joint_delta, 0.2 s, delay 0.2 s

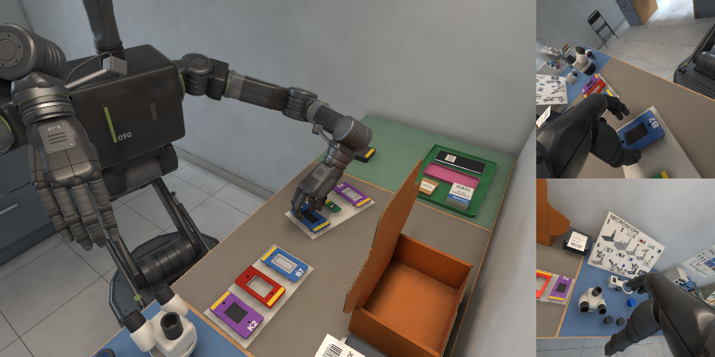R joints 123 46 -80 104 -100 99 -115, 508 -206 1104, 0 0 -100, 99 -17 0, 96, tips 15 -12 123, 21 106 124, 4 106 125, -13 107 122, -28 104 102. L joints 70 49 -52 80 104 -88 -68, 515 253 832, 0 0 -100, 9 100 0, 61, tips 15 -9 124, 24 -85 125, 6 -85 125, -10 -40 66, -21 -39 60. Torso joints 200. Base. Camera 948 -251 1438, -61 51 -61, 65 76 -2

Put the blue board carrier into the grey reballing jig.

R500501500500500500500500 L472494496490487523478501t500500500i500500500m500500500r500500499l500500499 B500500500
